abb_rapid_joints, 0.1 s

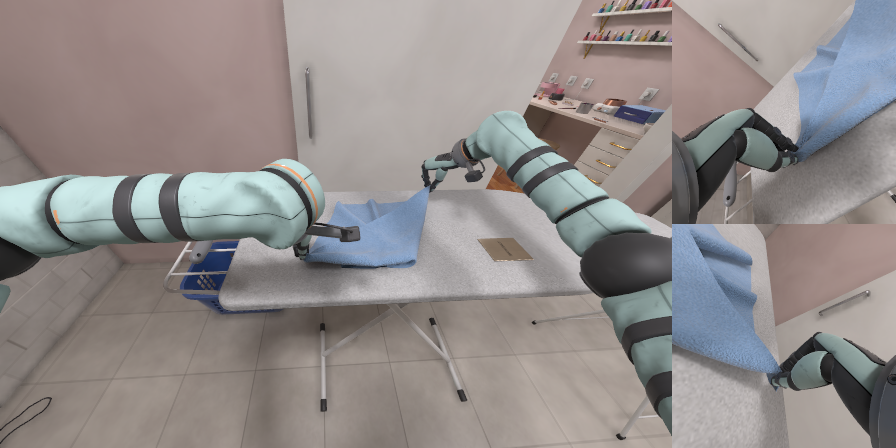R joints 90 53 -42 49 106 -79 -16, 754 -299 937, 18 -13 -97, 71 71 4, 0, tips 11 35 105, 14 44 106, 3 39 106. L joints 108 47 -69 114 103 -118 134, 526 33 942, 1 0 -100, -100 -9 -1, 0, tips 12 -31 105, 18 -41 105, 3 -38 105. Torso joints 134. Camera 235 -7 1249, 77 -6 -64, -6 -100 2
T_ROB_R: MoveAbsJ [90.0,53.1,-42.2,49.3,105.8,-79.3,-15.9], vmax, fine, tool0;
T_ROB_R: g_MoveTo 0.0;
T_ROB_R: Set_thumb [11.3,34.7,105.3];
T_ROB_R: Set_index [13.9,43.6,105.6];
T_ROB_R: Set_middle [3.5,39.0,106.1];
T_ROB_L: MoveAbsJ [107.8,46.6,-69.3,114.2,102.9,-118.2,133.7], vmax, fine, tool0;
T_ROB_L: g_MoveTo 0.0;
T_ROB_L: Set_thumb [11.6,-31.3,104.9];
T_ROB_L: Set_index [18.4,-40.9,105.1];
T_ROB_L: Set_middle [2.6,-37.6,105.2];
Set_torso [133.9];

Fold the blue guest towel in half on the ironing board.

T_ROB_R: MoveAbsJ [90.0,53.0,-42.2,49.2,105.8,-79.3,-15.9], vmax, fine, tool0;
T_ROB_R: g_MoveTo 0.1;
T_ROB_R: Set_thumb [13.5,51.4,99.0];
T_ROB_R: Set_index [15.9,30.4,100.7];
T_ROB_R: Set_middle [3.6,33.7,102.3];
T_ROB_L: Set_thumb [15.7,-60.2,91.3];
T_ROB_L: Set_index [14.8,-21.8,95.4];
T_ROB_L: Set_middle [4.4,-29.3,100.3];
